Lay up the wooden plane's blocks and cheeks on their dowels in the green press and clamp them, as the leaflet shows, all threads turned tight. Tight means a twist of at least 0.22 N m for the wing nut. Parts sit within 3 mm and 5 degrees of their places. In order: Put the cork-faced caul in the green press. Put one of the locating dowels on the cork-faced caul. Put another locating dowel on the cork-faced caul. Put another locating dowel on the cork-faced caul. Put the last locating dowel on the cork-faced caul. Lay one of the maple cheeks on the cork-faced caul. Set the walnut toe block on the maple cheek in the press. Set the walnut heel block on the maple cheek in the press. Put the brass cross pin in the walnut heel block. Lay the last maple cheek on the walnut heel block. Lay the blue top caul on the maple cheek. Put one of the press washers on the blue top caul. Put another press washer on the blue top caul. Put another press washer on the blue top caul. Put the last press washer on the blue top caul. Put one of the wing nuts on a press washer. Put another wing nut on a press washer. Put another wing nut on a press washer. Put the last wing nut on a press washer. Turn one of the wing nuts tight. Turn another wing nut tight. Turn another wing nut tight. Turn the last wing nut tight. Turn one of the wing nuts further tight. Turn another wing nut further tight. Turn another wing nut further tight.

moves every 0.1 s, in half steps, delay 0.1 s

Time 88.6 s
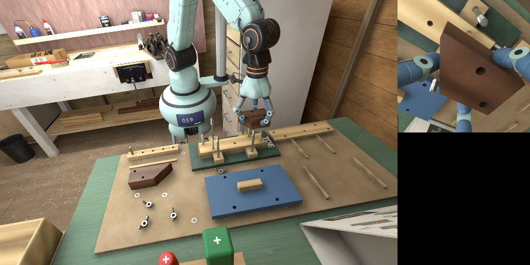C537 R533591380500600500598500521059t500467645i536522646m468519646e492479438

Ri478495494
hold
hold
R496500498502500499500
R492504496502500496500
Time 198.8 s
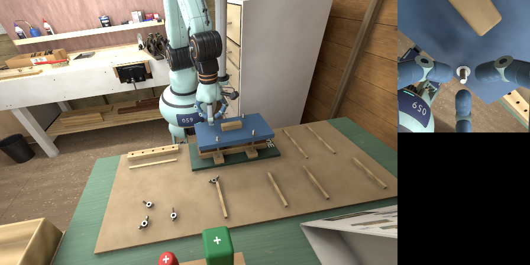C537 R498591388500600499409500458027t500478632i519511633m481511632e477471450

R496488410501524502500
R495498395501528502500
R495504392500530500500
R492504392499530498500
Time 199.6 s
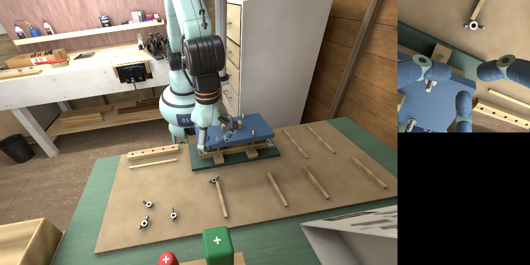C537 R496590346500600501400500497030t500477632i520512633m480511632e481489419

R498578474497508500500
R499582493
R500578503
R501566507
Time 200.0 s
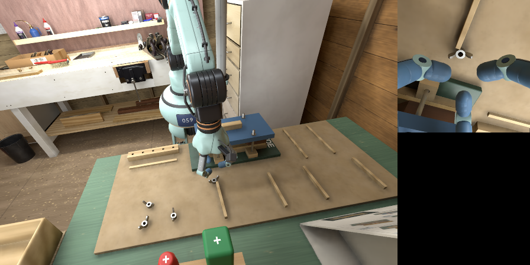C537 R495605340500600500400500503030t500477632i520512633m480511632e482496412

R500550513
R498536514
R499520511
hold
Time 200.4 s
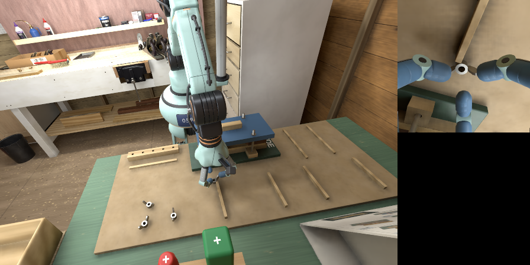C537 R495617343500600500400500502030t500477632i520512633m480511632e483499409

hold
hold
R500510503
R499522506
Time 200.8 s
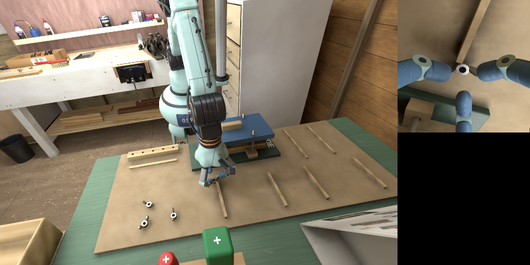C537 R495618343500600500400500502030t500477632i520512633m480511632e483500409

R500528503
R501526502
R501520502
R500514503
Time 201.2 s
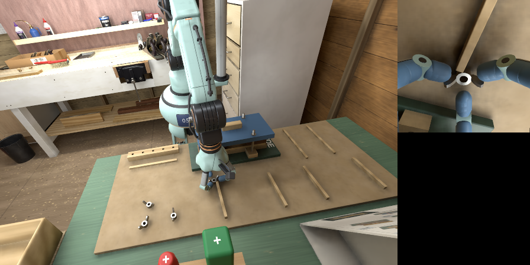C537 R495624344500600500400500502030t500477632i520512633m480511632e483502407

hold
hold
R500500500t500505500i496498500m504498500
hold
Rt500505500i496498500m504498500
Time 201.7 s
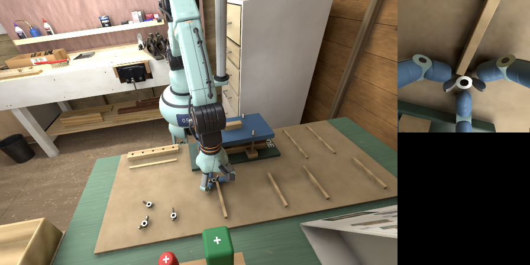C537 R495624344500600500400500502026t500480632i519511633m482511632e483502407

Rt500504500i496498500m504497500
Rt500503500i496498500m504497500
Rt500503500i496498500m504497500
Rt500504500i496498500m502499500
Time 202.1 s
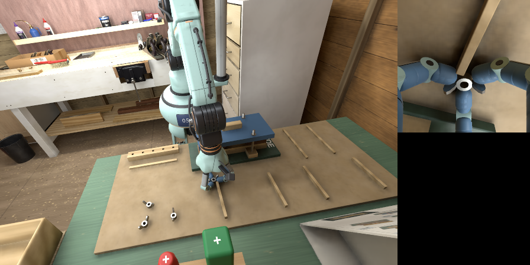C537 R495624344500600500400500502017t500484633i515509633m486508633e483502407

Rt500499500i495497500m500501500
hold
Rt500500499i499499499m502499499
Rt500504498i496498497m506497497
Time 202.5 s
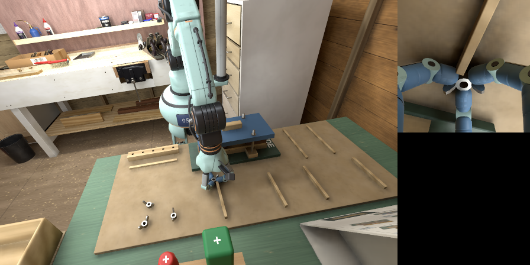C537 R495624344500600500400500502014t500484633i511506633m486508633e483502407

R500502500t500507497i494497495m509495495
Rm507496495
hold
Rm506495496
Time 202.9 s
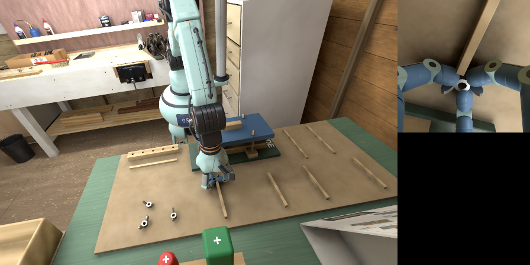C537 R495625344500600500400500502011t500486632i510506632m487508632e483503407

hold
hold
R500490500t500505497m507495495
R500478500
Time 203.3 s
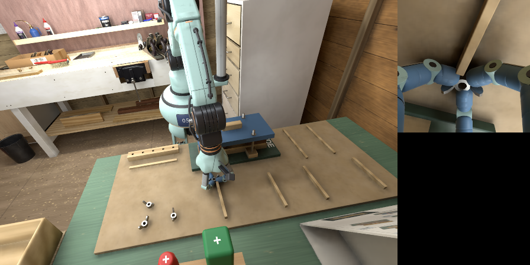C537 R495624344500600500400500502011t500486632i510506632m487508632e483502407

R501466494
R500456490i494497496m508495495
R500436487t500506497
R501418489m508494495
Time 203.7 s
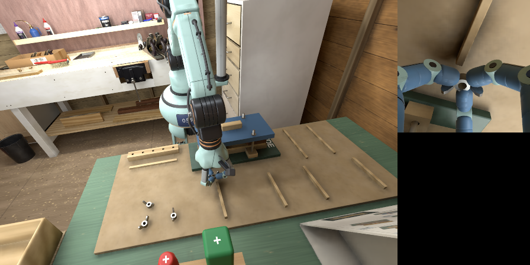C537 R495616343500600500400500502011t500486632i510506632m487508632e482498410

R502404493t500506496m508494494
R508406504i493496495m509494494
R532426521500504500500t500506496
R558452541501508502500
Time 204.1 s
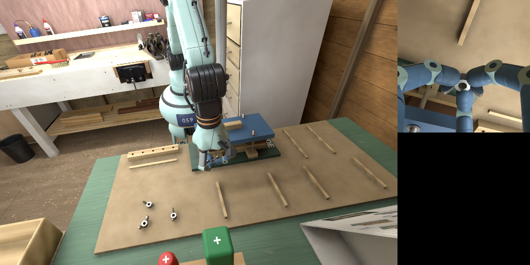C537 R497596342500600499400500503010t500487632i510506632m488508632e482490418

R575470554503510500500
R581482556502510499500
R583486557500512500500
R580486557500512500500
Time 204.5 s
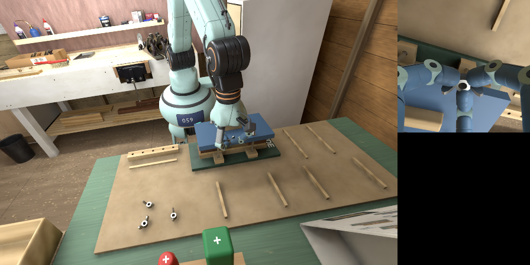C537 R513590354500600499401500510010t500487632i510506632m488508632e488484427

R575488554502510499500
R568494548502510499500
R550508535
R528518519502504499500
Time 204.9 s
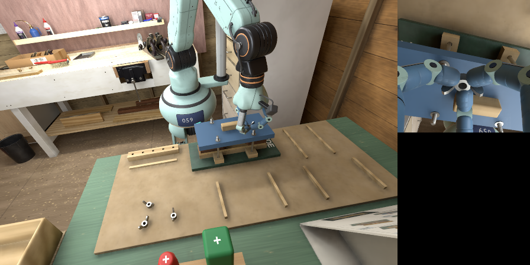C537 R528588365500600499402500518010t500487632i510506632m488508632e492483431

R512514509
hold
hold
hold
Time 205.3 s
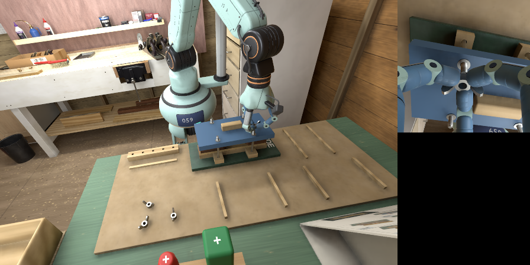C537 R531590367500600500402500519010t500487632i510506632m488508632e493483431

R499504498502500499500
R499506496503500498500
R499508496506500498500
R500508497
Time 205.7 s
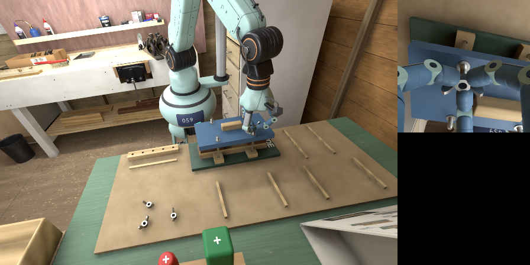C537 R531592366501600503402501519010t500487632i510506632m488508632e493484429

R500508500502500499500
R500510500
R500512500i494497496m509493493
R500512500
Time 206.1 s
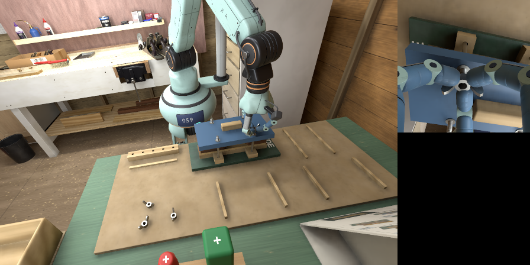C537 R531594366502600503402501519010t500487632i510506632m488508632e493485428

R500512500
R500512500
hold
hold
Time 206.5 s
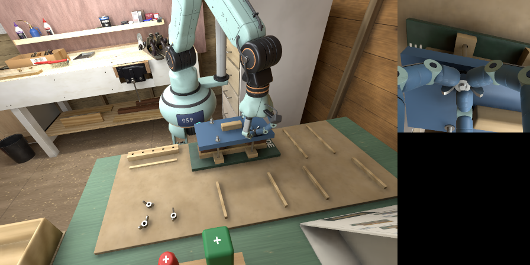C537 R531596366502600503402501519010t500487632i510506632m488508632e494486428

R500502500501528502500
R500502500501558502500
R499502498501570502500
R499502498501566502500
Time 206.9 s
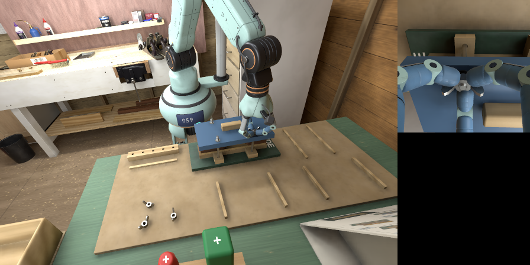C537 R531596367502600503414500551010t500487632i510506632m488508632e494486428

R502502499501540502500
R502502499501516502500
hold
hold
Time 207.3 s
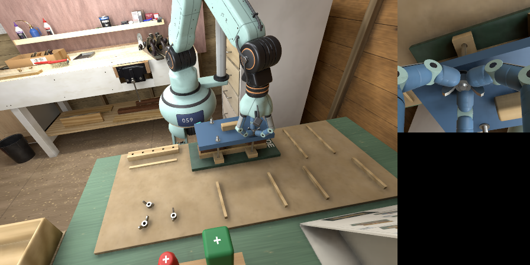C537 R531596367502600504425499566010t500487632i511506632m488509632e494486428

Rt500505497i495498497m506494495
Rt500502499i498499499m502498498
Rt500499500i501500500m499500500
Rt500496500i503501500m497501500
Rt500494500i504502500m496502500
Rt500490500i509505500m492503500
Rt500493501
Ri505503501m497501500
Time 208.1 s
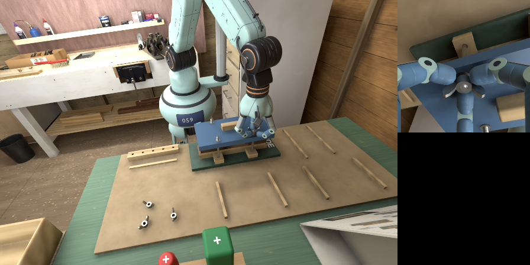C537 R531596366502600504425499566025t500479632i517509632m482512632e494486427

hold
Rm501499500
hold
hold
R500476500
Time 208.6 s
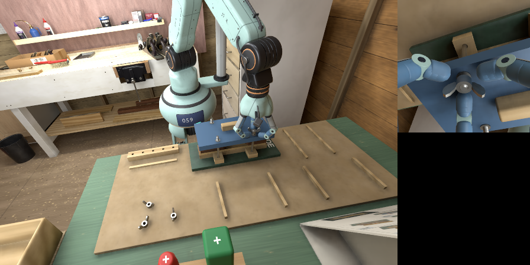C537 R531596366502600504425499566030t500477633i520511633m480512632e494486427

R499450498
R489434493498496501500
R476434483498492501500
R452472464500484500500
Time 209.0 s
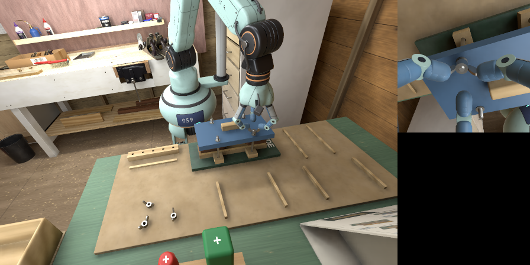C537 R528583365501600503423499563030t500477633i520511633m480512632e491482431

R430518446500476500500
R418542437500472500500
R418544437498472501500
R418544440498472501500
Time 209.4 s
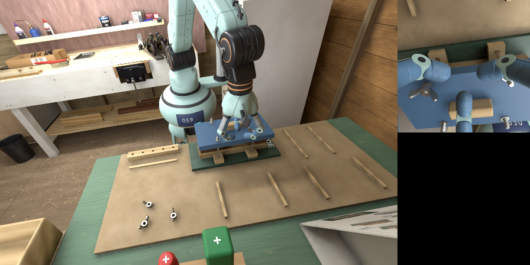C537 R512590352501600503412499547030t500477633i520511633m480512632e487487423

R418544440497472500500
R418544440496472501500
R418544440496472501500
R421542440497472500500
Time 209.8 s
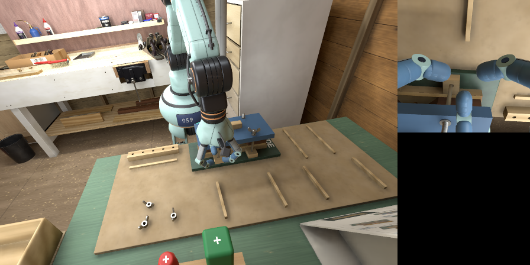C537 R494599339500600502404500528030t500477633i520511633m480512632e481495413

R419542439498472501500
R419542439497472502500
R419544439496472501500
R422542442497472500500
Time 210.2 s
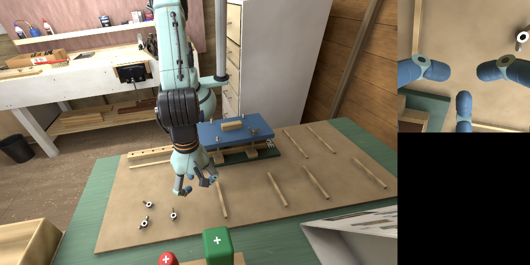C537 R477608325500600501400500507030t500477633i520511633m480512632e474507403

R428540447497474500500
R448536462497482500500
R466532476498488501500
R483518488
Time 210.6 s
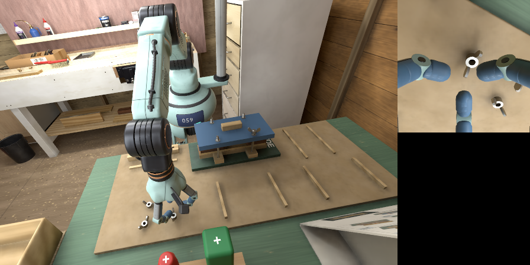C537 R464616317500600500400500492030t500477633i520511633m480512632e468518396

hold
hold
hold
hold
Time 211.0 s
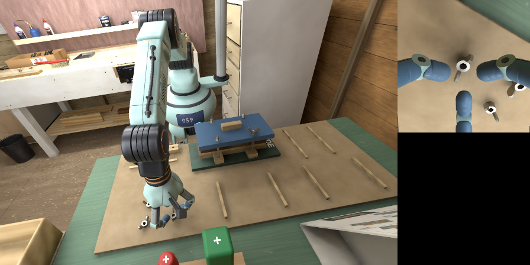C537 R464617316500600500400500491030t500477633i520511633m480512632e468519395

hold
R502512499
R502526499
R500530500
R500526500
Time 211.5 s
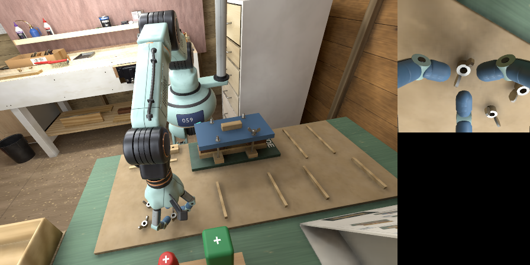C537 R464620316500600500400500491030t500477633i520511633m480512632e468521394

R500520500
R500516500
hold
hold
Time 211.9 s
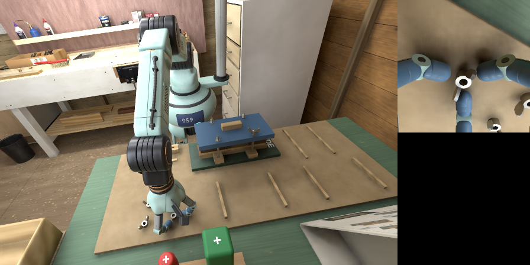C537 R464624316500600500400500491030t500477633i520511632m480512632e468523394

Rt500505500i496498500m504497500
hold
Ri496498500
Rt500504500i496498500m504498500
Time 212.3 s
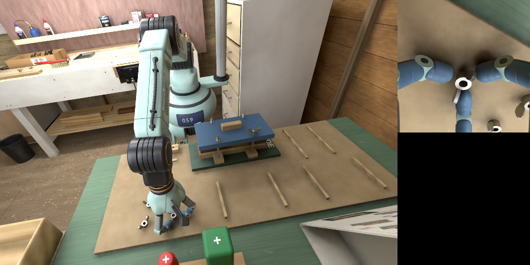C537 R464624316500600500400500491022t500481633i517510633m483509632e468522394

Ri496498500m504498500
Rt500504500i496498500m504498500
Rt500504500i496498500m504498500
Rt500499500i496497500m500499500
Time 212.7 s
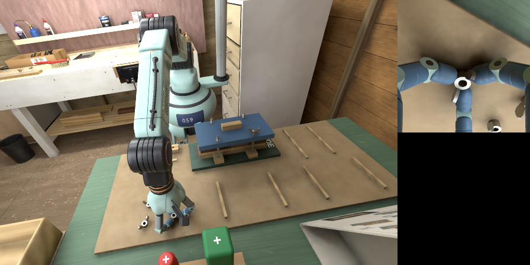C537 R464624316500600500400500491014t500484633i513508633m488508633e468522394

Ri495497500m499500500
R500502500t500501499i499499499m501499499
Rt500505498i497498497m505497497
Rt500508496i495497495m509495494
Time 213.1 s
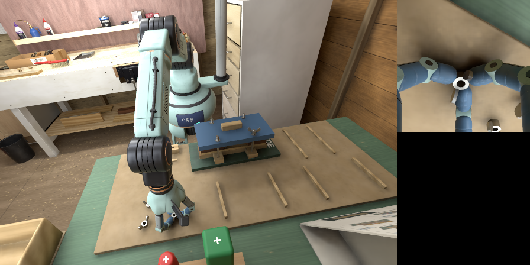C537 R464624316500600500400500491013t500484633i511507633m487507633e468522394

Rt500508495i492495494m510494493
Rt500507496
hold
Rm508493494
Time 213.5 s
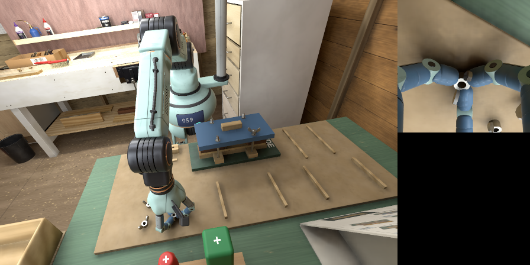C537 R464624316500600500400500491010t500485632i510506632m489507632e468523394

hold
R500498500
R500490500
R500478500
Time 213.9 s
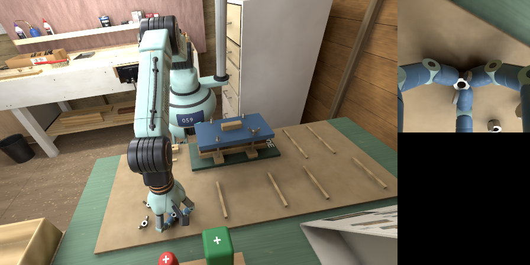C537 R464624316500600500400500491010t500485632i510506632m489507632e468522394

R500464500
R502452503
R512438516i493497496
R526432533
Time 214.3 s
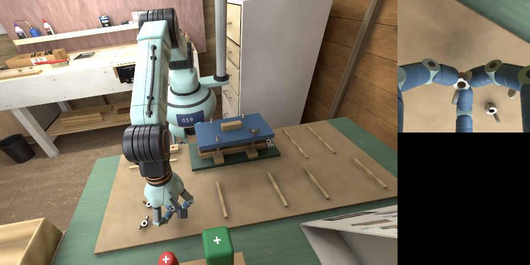C537 R465613317500600500400500491010t500485632i510506632m489507632e469515397

R541440552
R553454568
R561460575
R560462577
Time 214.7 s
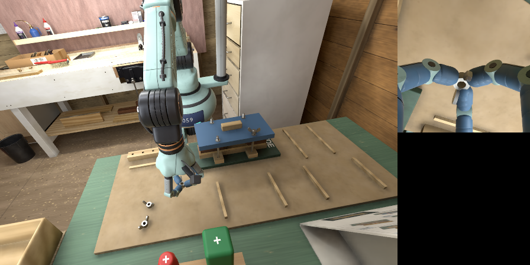C537 R476602331500600499400499491010t500485632i510506632m489507632e474499408

R560462577
R562462576t500507496m507492494
R562462576
R559464576
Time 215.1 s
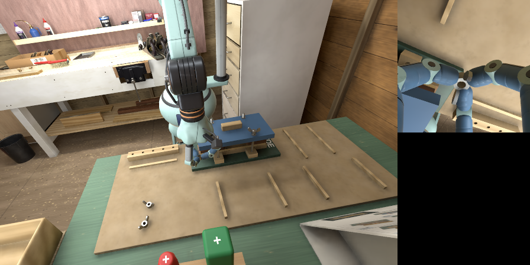C537 R489594348499600499400499491010t500485632i510506632m488507632e478486422

R558466574
R552474566
R538492546
R524510527
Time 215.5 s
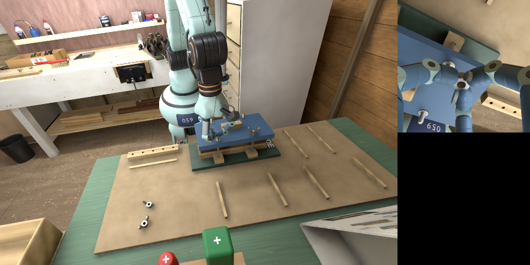C537 R499589362499600499400499491010t500485632i510506632m488507632e481479433

R511512511
hold
hold
hold
R500502500502500496500
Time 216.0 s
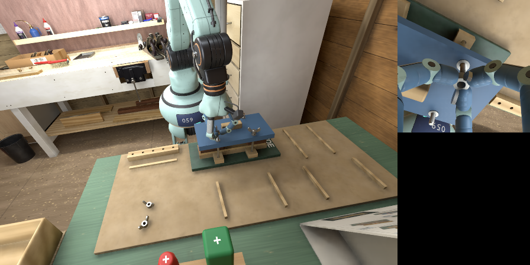C537 R501591363500600500400500491010t500485632i510506632m488507632e481479433

R499506498504500495500
R498508497502500496500
R499508498502500496500t500507495i495497496
R498508501
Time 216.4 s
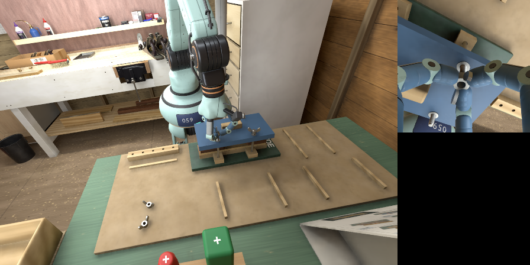C537 R501592363503600501400503491010t500485632i510506632m488507632e481480431

R500510500
R500512500
R500512500
R500512500
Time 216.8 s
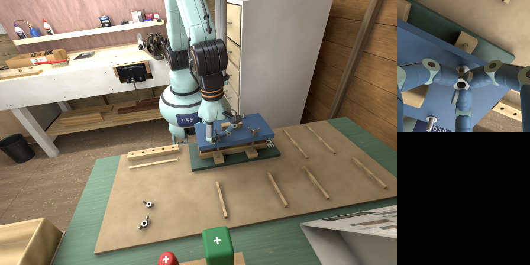C537 R501594363503600502400504491010t500485632i510506632m488507632e481481430

R500512500
hold
hold
R500502500501528502500i495497497
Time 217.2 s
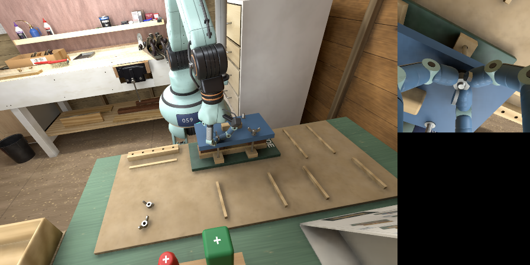C537 R501596363504600502400504491010t500485632i510506631m488507632e481481429

R500502500501558502500
R502502499501568502500
R502502499501566502500
R502502499501542502500
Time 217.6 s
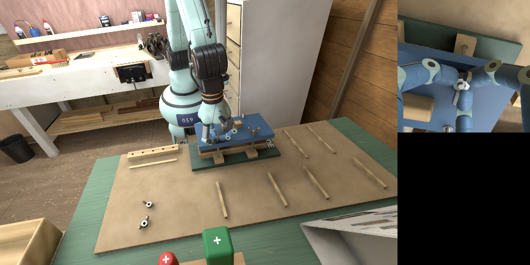C537 R501596363503600502405503531010t500485632i510506631m489507632e481481430

R502502499500516500500i495498498
hold
R502502499500500500500
Rt500506497i496498499m506494496
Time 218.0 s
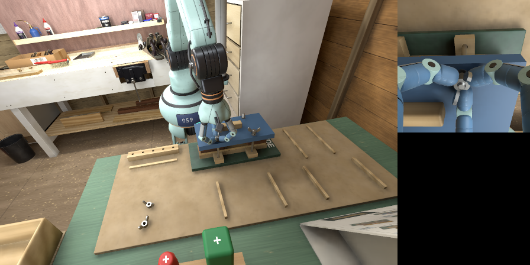C537 R501596363503600501409502542011t500485632i511506632m489508632e481481430

Rt500502499i499499499m502498499
Rt500499500i501500500m499500500
Rt500496500i503502500m497501500
Rt500495500i504502500m496502500
Rt500491500i509505500m492504500
Rt500495500m491503500
hold
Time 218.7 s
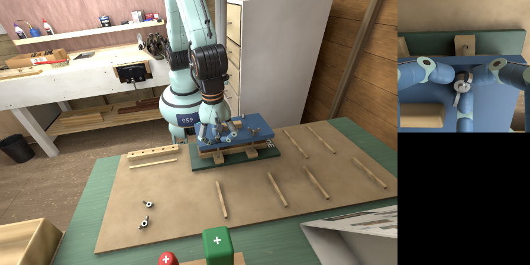C537 R501596363503600502409502542025t500478632i517509632m483511632e481481429

Ri502501501m498500501
Rt500500501
hold
Rm501500500
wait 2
R500476500
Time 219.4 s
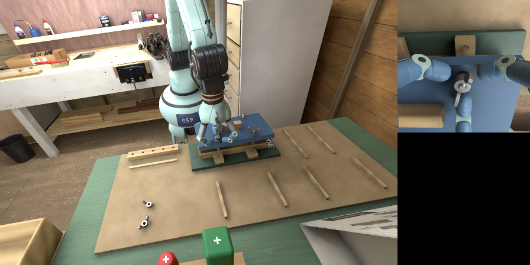C537 R501596363503600501409502542030t500477633i520511633m480512633e481481429

R498454497
R487442493500496500500
R472450484500490500500
R449484466500482500500
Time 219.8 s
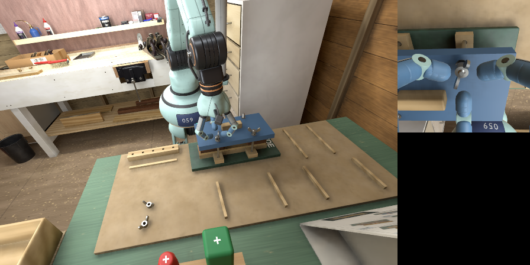C537 R499586362503600501408503540030t500477633i520511633m480512633e479479433

R428524452501476502500
R417546445500474503500
R417546445498474501500
R418546447498474501500
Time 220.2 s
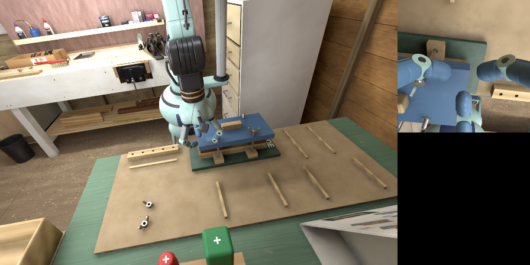C537 R484591352502600502403502524030t500477633i520511633m480512633e475485423

R418546447497474502500
R418546447497474502500
R419544449497472502500
R419546449497472502500
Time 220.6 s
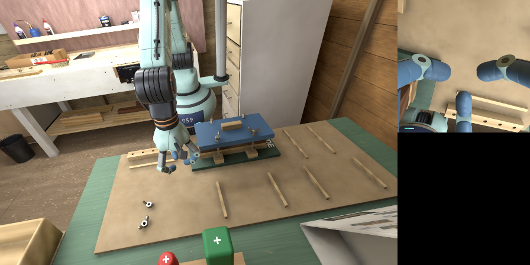C537 R466601340501600502400501504030t500477633i520511633m480512633e468495412

R419544449497474502500
R425544452497476502500
R435544459498480501500
R458540472498486501500
